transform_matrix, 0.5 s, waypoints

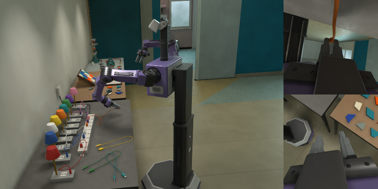R 533 -470 1153, 19 62 -77, 97 -23 5, 40. L 424 135 908, -53 -59 -61, 74 -68 1, 10. Base. Camera -678 1748 1757, 44 -82 -36, -89 -46 -4
right matrix: 0.149 0.971 0.186 0.533 0.753 -0.233 0.615 -0.470 0.641 0.049 -0.766 1.153; gripper: 0.040
left matrix: 0.420 0.736 -0.531 0.424 0.446 -0.677 -0.586 0.135 -0.790 0.010 -0.613 0.908; gripper: 0.010
base: 0.000 0.000 0.000

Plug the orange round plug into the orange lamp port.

right matrix: 0.148 0.971 0.187 0.533 0.753 -0.233 0.615 -0.469 0.641 0.049 -0.766 1.153
left matrix: 0.681 0.588 -0.437 0.452 0.465 -0.807 -0.363 0.205 -0.566 0.044 -0.823 1.017; gripper: 0.000
